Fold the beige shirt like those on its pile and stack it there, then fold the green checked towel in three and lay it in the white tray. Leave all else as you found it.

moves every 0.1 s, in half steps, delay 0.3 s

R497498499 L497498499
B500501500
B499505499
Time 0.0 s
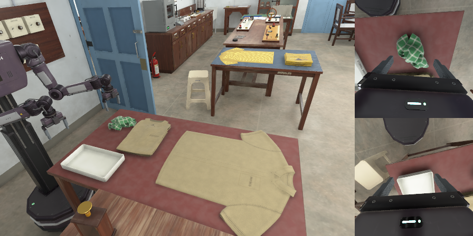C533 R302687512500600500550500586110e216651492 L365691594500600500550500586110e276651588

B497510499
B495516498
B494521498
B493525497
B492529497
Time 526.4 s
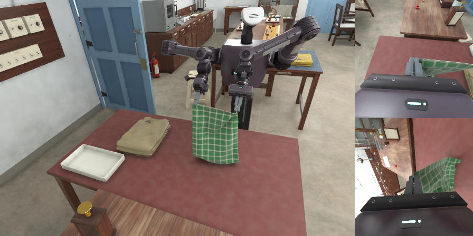C533 R515642497472567431525574562002e481588595 L564641476471567432408500539002e649558521

R516538539511500496500e503494501 L519540540511502494500
R520540542511500496500 L521540539511500496500
R518538542511500496500 L521540539511500496500
R517538541513502495500 L519540540511500494500e489508493
R516540539513502495500 L519538540511500494500e487506494
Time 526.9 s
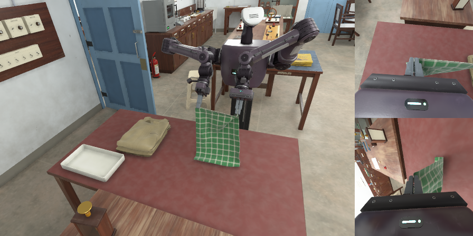C533 R519653507475575439528566570002e481587596 L569653487475576440408500538002e648561519

R516540539511500496500 L519538540511500496500e490510491
R517540541511500496500 L519540540511500496500e490514489
R517540541511500496500 L519542540511500494500e485516488
R517540541511500496500 L519540540511500494500e485516488
R517540541513500495500 L519540540513500495500e490516489
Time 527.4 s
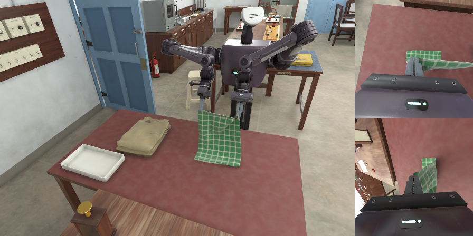C533 R523665518478582448531557577002e481589595 L573664498478583448408500538002e645563517

R516540539513500495500 L518540538513500495500
R518540538511500496500 L521540539511500494500
R519540540511500496500 L521540539511500494500
R517540541511500496500 L519540540511500496500
R517540541511500496500 L519540540511500496500
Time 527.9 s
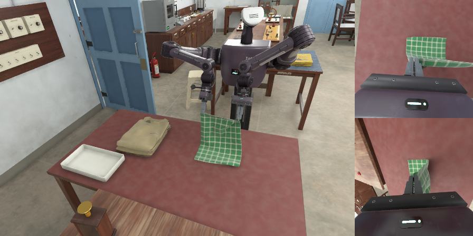C533 R528676529482589457533546582002e480593594 L578676508482589458408500538002e641567514

R519540540511500496500 L519540540511500494500
R517540541511500496500e502512489 L518540538511500494500
R516540539511500496500 L518540538511500496500
R517538541513500495500 L519540540511500496500
R517540541513500495500 L519540540511500494500e479524491
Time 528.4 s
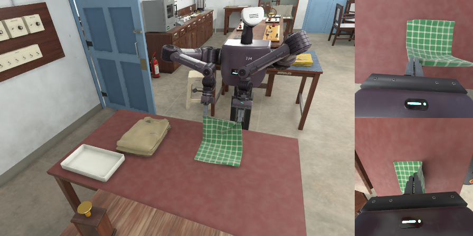C533 R532688540486593467535536587002e480597591 L582687519487594468408500538002e637574511

R516538537511500496500 L518538538511500494500e480522492
R511522524 L513522523
L507506508502500499500
hold
hold
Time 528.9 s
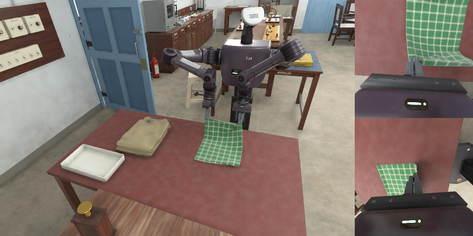C533 R536699550491597477536525590002e480602589 L586698529491597477407500538002e632580508

hold
hold
hold
R503510503506498498500 L508510504507498502500
R507522506511496496500 L513522506514498503500
R508526505514496497500 L515528507516496503500
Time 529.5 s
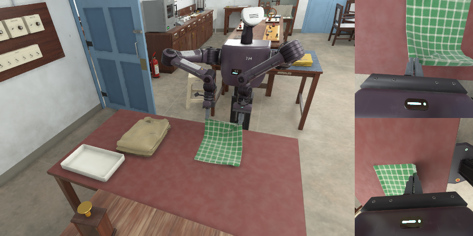C533 R536699550491597477536525590002e480602589 L586698530491597478407500538002e632580508

R507524502514496497500 L515526505516496503500
R500524494513498495500 L506526493513498506500e547536476
R494524483513500495500 L498524482510500509500e559548474
R491524476515500494500 L495524476510502509500e562552477
R490524474515500494500 L494524472510500509500e561554482
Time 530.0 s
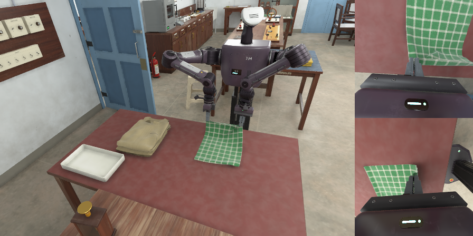C533 R537705551495599487534514593002e480605586 L589705530488599490407492535002e642587503

R490522474513500495500 L494524472508500510500e555554486
R491522476513500495500 L495524474508500510500e552550491
R492522477511500496500 L495524476507502508500e541540496
R492522477511500496500 L495522474507502506500e533538498
R489520476512500498500 L493520475505500507500e530538500
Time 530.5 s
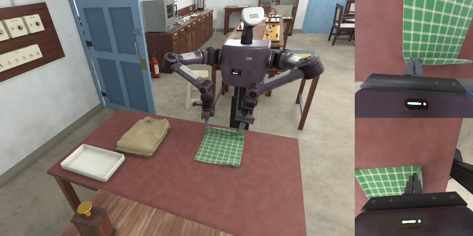C533 R535712544500600501534499594002e482608581 L586711523479598499408480534002e658601498

R489520476510500498500 L493522475505500507500e528530500
R491520476509500497500 L495522474507502508500
R491522476509500497500 L495522474507502508500
R490522478511500496500 L493522475505500507500
R490518478511500496500 L493520475505500507500
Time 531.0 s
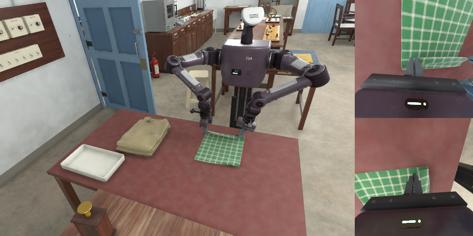C533 R532719536505599512534487593002e487610573 L584718516471596506410471533002e665610498

R490518478511500496500 L494520477507502508500e511524502
R491520476511500496500 L493518475507502508500e517538505
R491518476511500496500 L493518475507502508500e512534504
R492516479511500496500 L495518476507500508500e501520502
R497510491 L497512486504500505500e498512501
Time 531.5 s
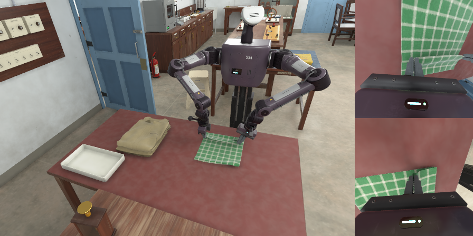C533 R530725530509597522533476591002e492615566 L582724510465593512413463533002e668617499

L500502496e500500500
L503498501500500500500
R499498503
hold
hold
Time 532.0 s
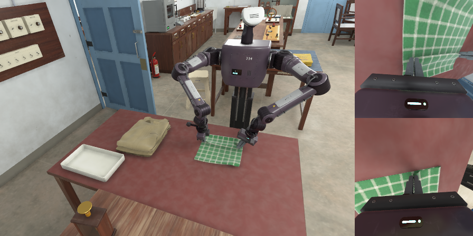C533 R529727526511595528533470590002e496617562 L580727505461591516415458531002e669619499

R504476516493500505500 L505474513493500492500
R509450529484500508500e464460537 L510448528487498483500
R511438534478500510500 L511438534484498480500
R511438534480500510500 L510440533485498482500
R506436523481500507500 L508438521486498484500
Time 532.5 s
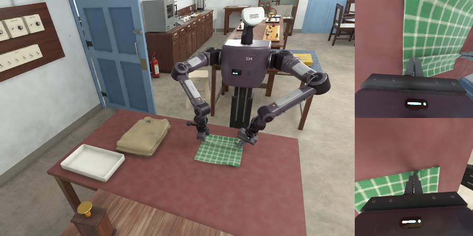C533 R529724527509597524533474591002e492613567 L581723507464593513413462532002e668615499

R504434511481500507500 L506436511484498487500
R505434507482500509500 L505434507485498488500
R505434509482500509500 L505432507485498488500e474446503
R505430509480500510500e493464528 L507432508485500488500
R503432509480500510500 L505432509485500488500
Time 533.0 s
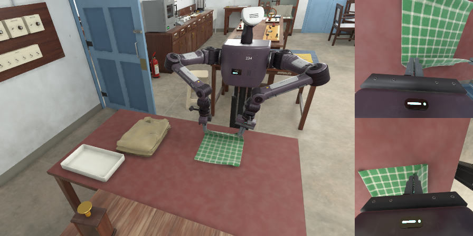C533 R531706533502600504534495594002e484603579 L583706513478597498408480534002e663604499

R503436501484500508500 L503438503485498493500
R499442496488500507500 L500442496486498497500
R499444492488500507500e505464513 L500444494489500498500
R499444492488500507500e506452517 L500446494489500498500
R500444494487500505500e507460519 L502444493487500499500e490450519
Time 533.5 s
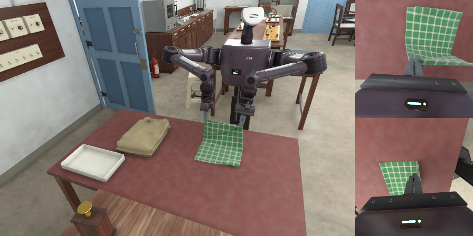C533 R532688534494599487534514593002e482595587 L583688514485598484407491535002e657591501

R500444496487500505500e503472520 L500442494487500499500e491436527
R499442496486500507500e507468519 L499442496487500499500e491436533
R499442492486500507500e511460519 L498444494487500499500e494440534
R498440488486500507500e512458521 L497440486487500500500e503452531
R496438482486500507500e515456524 L497438480486500503500e512464526
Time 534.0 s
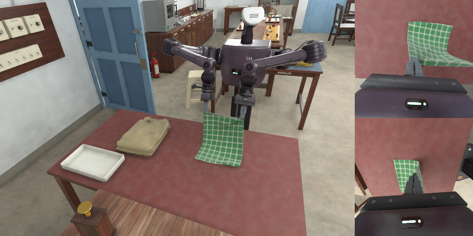C533 R531673532490596474533528590002e483584593 L583672512486595473406496535002e655576507

R495436481485500506500e513464525 L496438478487500505500e514458533
R495434481485500506500e510474522 L495436481487500505500e516456537
R493434481486500507500e515468524 L494434483485500506500e516468531
R494440483486500507500e517468523 L496440482487500505500e514478520
R498464490491500503500e509482512 L498464488491500503500
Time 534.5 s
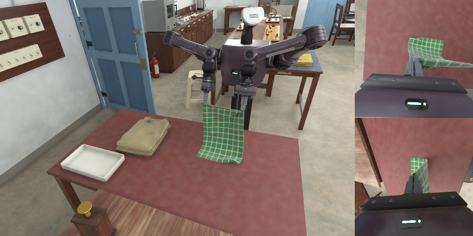C533 R530656527484591461531542585002e486574600 L581655507484591461407498536002e658563517

R500488496 L501488497
hold
L502500499
hold
hold
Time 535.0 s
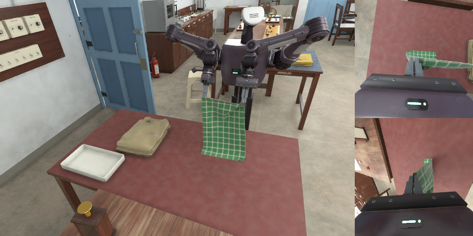C533 R529646524481587454529550582002e488570604 L580645504481587454407498536002e660560520

hold
hold
hold
hold
hold
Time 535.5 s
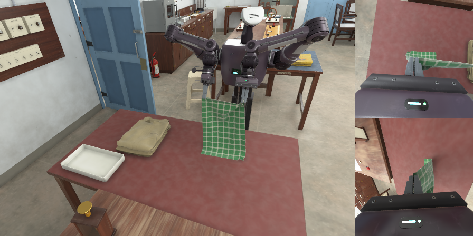C533 R529646524481587454529550582002e488570604 L580645504481587454407498536002e660560520

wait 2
L503498501
R501498497 L501498497 B498500500
R498498490 L500500489 B495499500
R497498486 L501500485 B492498500
R498498484 L499498485 B489498500
R498498482 L498496482 B487498500
R496498478 L498498477 B487498500
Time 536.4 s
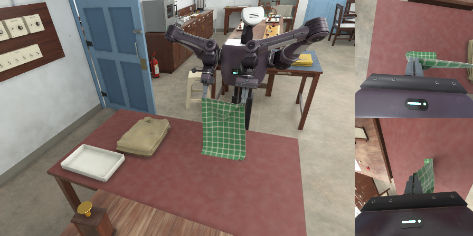C533 R528646523481587454529550582002e489570605 L580646503481587454407498536002e661560521

R495498474 L497500474 B487498500
R493500470 L496500472 B486498500
R495498474 L497498474 B486498500
R497498480 L498498477 B488498500
R498498484 L498498484 B490498500
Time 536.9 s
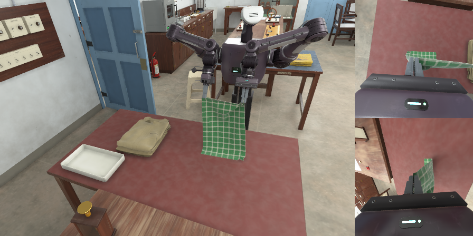C533 R529646524481587454529550582002e492570607 L580645504481587454407498536002e663562527

R497498486 L499500485 B491498500
R498498490 L500500489 B494499500
R498498494 L500498496 B497500500
hold
R503500501
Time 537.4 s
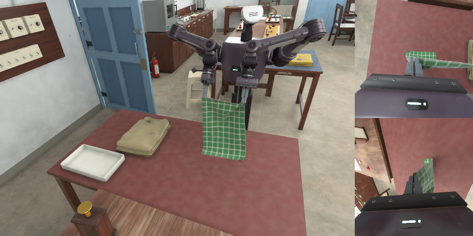C533 R529646524481587454529550582002e494570610 L580645504481587454407498536002e664563531

hold
L503498503
hold
hold
hold
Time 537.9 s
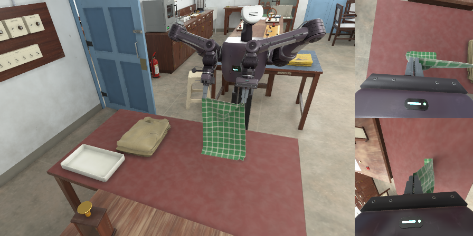C533 R529646524481587454529550582002e494570610 L580645503481587454407498536002e664563531

hold
R509514512502500499500 L509516514502500499500
R515530522504500499500 L518532525504500499500
R516536526506500498500 L521536528505500496500
R517536528506500498500 L521536528505498496500
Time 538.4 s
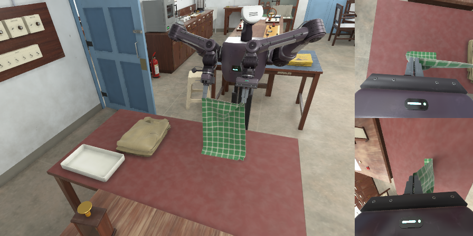C533 R529647525482587454529549582002e494570610 L580647505481587454407498536002e664564531

R516536526506500498500 L521536528506498498500
R516536526 L521536528506500498500
R518534525504500500500 L521538528506500498500
R518534525506500500500e505502483 L521538528505498496500
R516534526506500498500e503504486 L521536528505498496500
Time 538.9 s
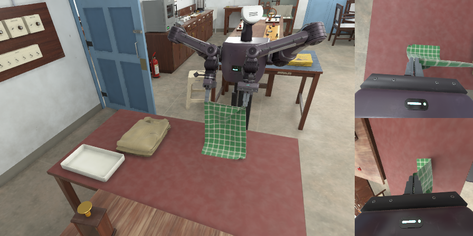C533 R534658532484589458530545584002e493573607 L585657512483589459406498535002e665567528

R514536527506500498500e501508485 L519536529506500498500
R513536529506500498500 L517534530506500498500
R514536533508500497500 L516536532508500497500e491510493
R514536533508500497500 L515536535508500497500
R512536534508500497500 L515536535508500497500
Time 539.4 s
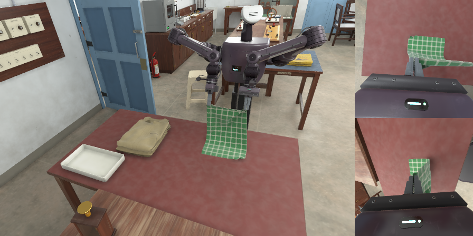C533 R538668539485592463531540587002e493575603 L590668520485592464406498534002e664571525

R513536536508500497500 L516536532508500497500
R515536535508500497500 L516536532508500497500
R514536533508500497500 L516536532508500497500
R512534534508500499500 L514536533508502497500
R512534534508500499500e507510478 L514536533508500497500
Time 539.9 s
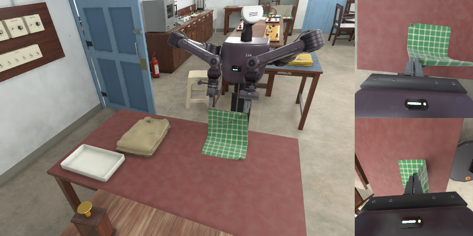C533 R542678548488595470532532589002e492579600 L594678529486595471406497534002e661575523

R512536534508500497500 L517534534508500497500
R512536534508500497500e494530483 L517534534506500498500
R513536536508500497500e490542485 L515536535508500497500
R513536536506500498500e494538483 L512536534508500497500
R512536532508500497500 L513536529508500497500
